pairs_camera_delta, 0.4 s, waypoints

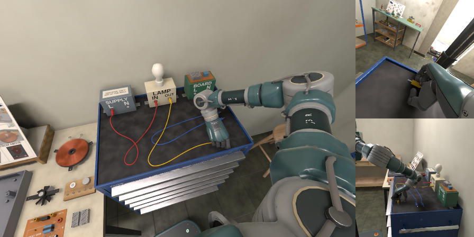R 206 109 689, 28 62 73, 25 69 -68, 11, tips 17 29 106, 18 66 108, 6 44 74, -10 40 66, -21 39 59. Base. Head -25 52. Camera 1568, 0 -62 -79

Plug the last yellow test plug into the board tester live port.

position x=+1 y=+1 z=+1 rotation rx=-0.1 ry=+0.1 rz=+0.0 grip=-6 thumb thumb_x=+0 thumb_y=+4 thumb_z=+0 index index_x=+0 index_y=-5 index_z=+0 middle middle_x=+0 middle_y=+0 middle_z=+0 ring ring_x=+0 ring_y=+0 ring_z=+0 little little_x=+0 little_y=+0 little_z=+0 | base forward=+0 left=+0 turn_left=+0.0
